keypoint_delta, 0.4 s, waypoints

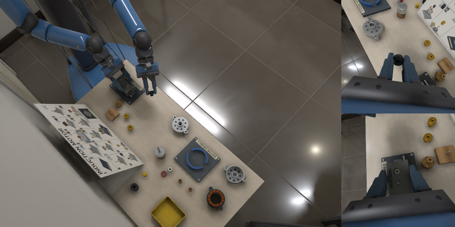R -326 1288 681, 47 75 -47, -71 0 -71, 53. L -194 1238 610, 8 69 -72, -99 1 -11, 23. Base. Camera 2146, -8 92 37, 100 9 0

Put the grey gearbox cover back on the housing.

R499505500491501491509501509 L500500500508500501491500499 B500500500
